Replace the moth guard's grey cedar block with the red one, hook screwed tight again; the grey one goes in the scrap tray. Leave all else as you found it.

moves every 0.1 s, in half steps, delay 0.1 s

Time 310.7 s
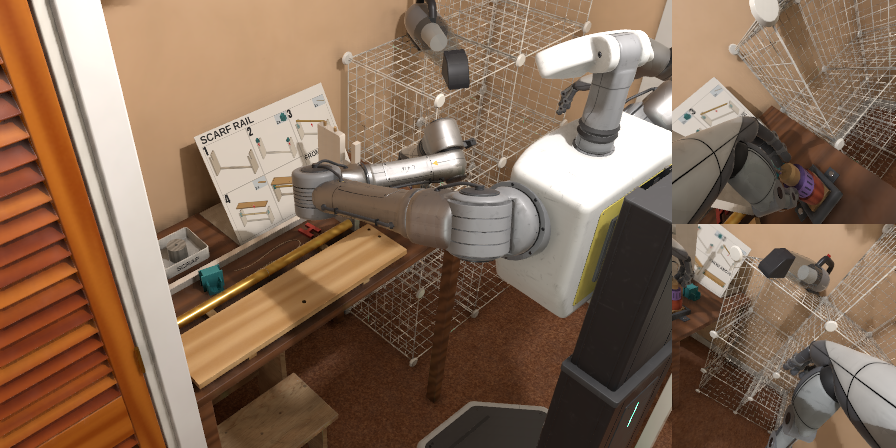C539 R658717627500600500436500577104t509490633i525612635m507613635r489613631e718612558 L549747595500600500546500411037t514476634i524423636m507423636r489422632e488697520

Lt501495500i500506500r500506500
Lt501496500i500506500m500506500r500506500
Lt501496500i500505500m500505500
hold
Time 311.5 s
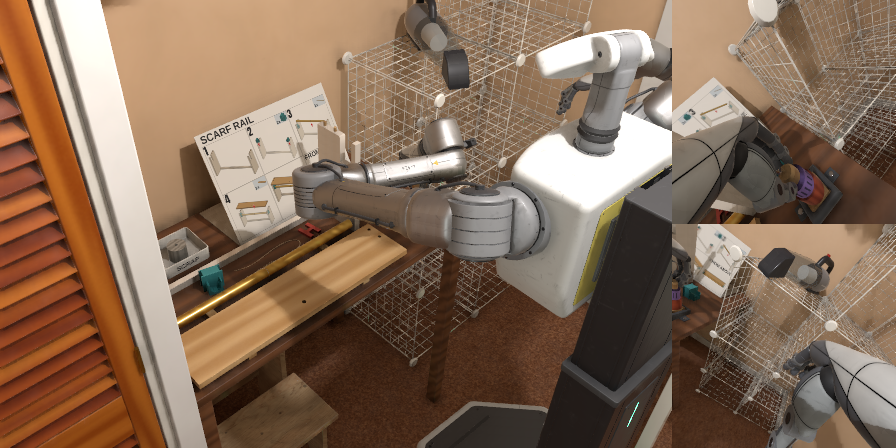C539 R658717627500600500436500577104t509490633i525612635m507613635r489613631e718612558 L549747596500600500545500411020t515469634i525431635m507433634r489434632e488697520

L498498497500592500500t501483495i498512496r500502500e447456453
L497498495499610498500t501484496i499512497
L498500497499614498500t501486496i499511497m500503499
L498500497499610498500t500487496i499510497e475402490
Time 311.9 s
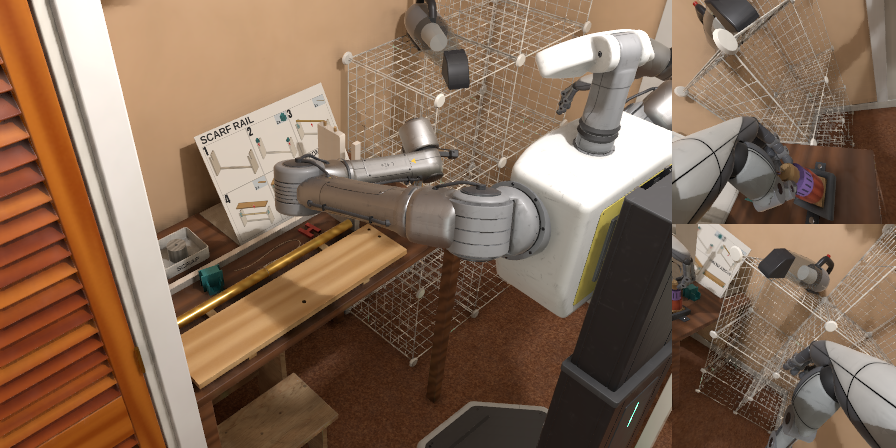C539 R658717627500600500436500577104t509490633i525612635m507613635r489613631e718612558 L549747596498600499481499402019t516467634i525431636m507433635r489437632e479689513

L500500496500604496500t500490497i499509497e501364523
Re499502506 L496500498500588496500t500491498i499509498m500502499e521376536
Re499502506 L494498502501574497500t500492498e525442532
L497498499500568500500t500491498e517522523
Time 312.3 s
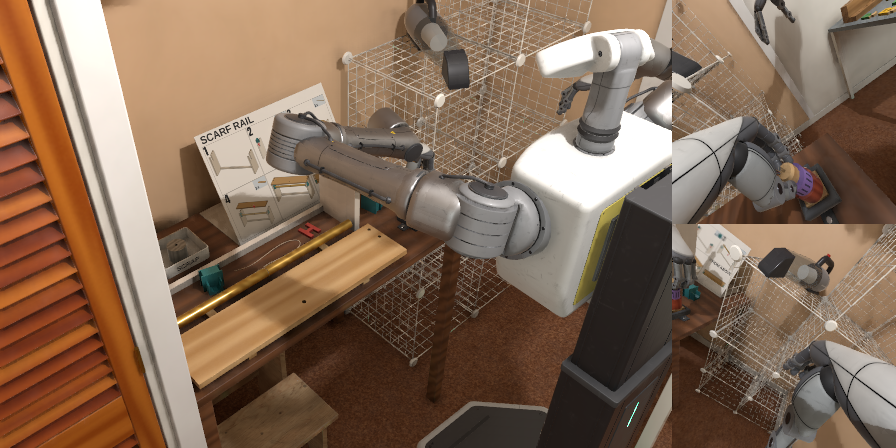C539 R658718627500600500436500577104t509490633i525612635m507613635r489613631e718612558 L549747596499600500422499437019t516467634i526431636m507433635r489437632e478666515

L498500497498580501500t500491497
L500500496497596499500t500492498i498508498
L501498497497608499500t500493498
L502500499497612499500t500492498e582536576
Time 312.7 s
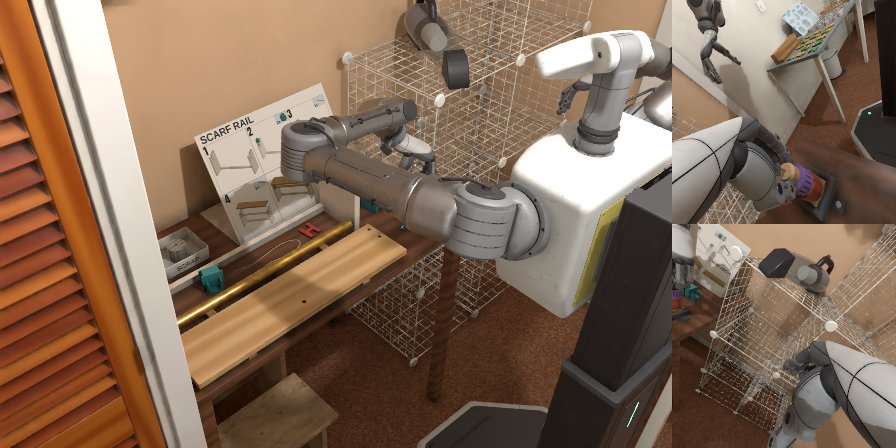C539 R658717627500600500436500577104t509490633i525612635m507613635r489613631e718612558 L548747596499600501400499493020t516468634i525431636m507433634r489437632e483674521

L502500499498614501500t500492498i499509497
L503500498498614501500t500491498e603506579
L502500496497586502500t500491498
L500498496497542502500t500490498
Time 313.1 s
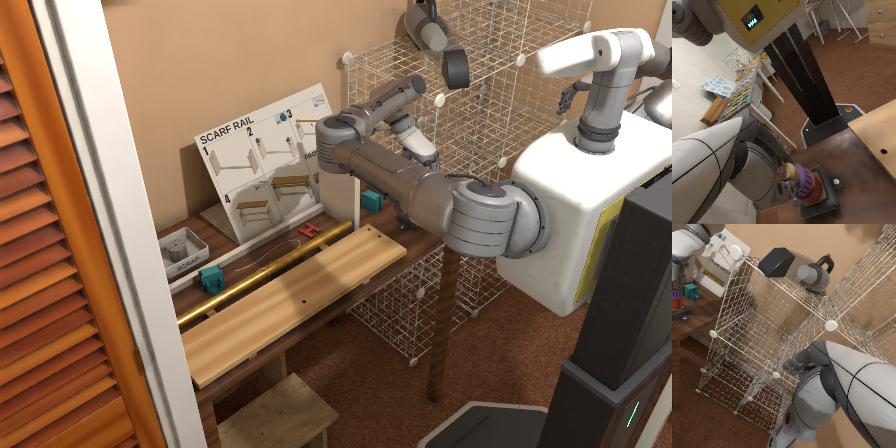C539 R658718627500600500436500577104t509490633i525612635m507613635r489613631e718612558 L549747596501600501426500567020t516468634i525431636m507434634r489437632e500679535

Lt500489497
Lt500491498i499508498
Lt499494498i499507498m500501500
Lt499494498
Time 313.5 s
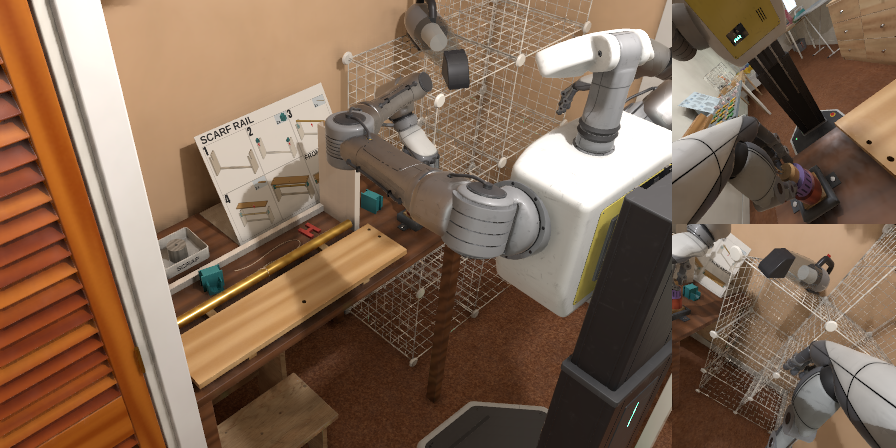C539 R658717627500600500436500577104t509490633i525612635m507613635r489613631e718612558 L549747596500600500433500574020t516468634i525431636m507433634r489437632e505679539

Lt499494499
L501500497t499494499
Lt499493499
Lt499493498
Lt499493498
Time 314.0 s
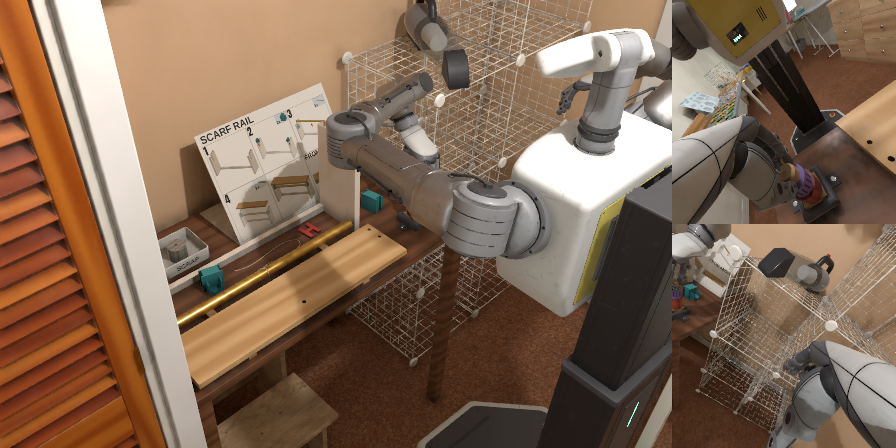C539 R658717627500600500436500577104t509490633i525612635m507613635r489613631e718612558 L549747596500600500433500574020t515469634i525431636m507434635r489437632e505679539

Lt499492498
Lt499496499i499504499
L501500497501498502500t500499500i500501500m500501500
L500500496501496502500t500501500i500499500m500499500
L498500497500494500500r500499500
L498500497502482499500t500501500i500499500m500498500r500498500
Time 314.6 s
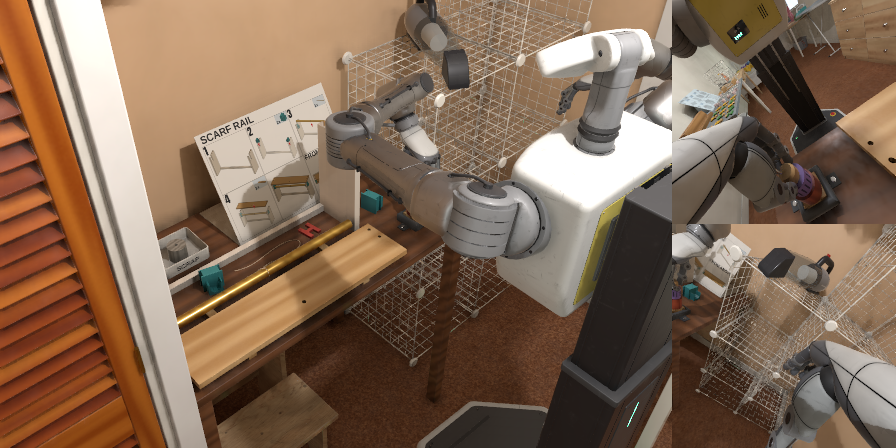C539 R658717627500600500436500577104t509490633i525612635m507613635r489613631e718612558 L549747596499600500431500573022t515470634i525430636m506433635r489437632e504678539

L499500498502446499500t500501500i500499500r500498500e457502470
L498498497502410499500t499503500i500497500m500496500r500496500
L497496495502392499500t499506500i500493500m500491500r500492500e414488432
L498496494502388499500m500490500r500490500
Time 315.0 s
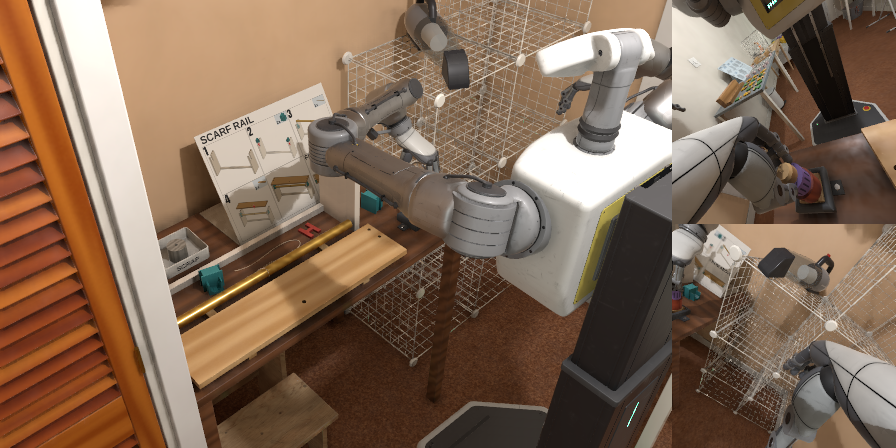C539 R658717627500600500436500577104t509490633i525612635m507613635r489613631e718612558 L549748596499600500406499535028t515472634i525428636m507429635r489433632e496679532

L500496496502388499500t500503500m500494500r500490500e433460436
Re498498508 L501496497503392498500m500499500e452424450
L501496497505408497500m500502500
L501496494504424495500e483450477
